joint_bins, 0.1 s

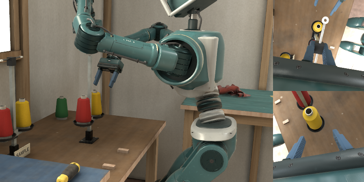R joints 108 49 -110 118 -76 44 -11, 426 -69 225, 15 56 -81, 97 -26 0, 74. L joints 104 31 -71 94 111 -101 -20, 433 78 392, -1 -26 -96, -100 0 1, 21. Torso joints 352. Base. Camera -166 1551 550, 25 -95 -20, -96 -27 4

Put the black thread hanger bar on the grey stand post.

128 128 128 128 128 128 128 171 127 128 128 129 127 129 128 0 128 128 128 128
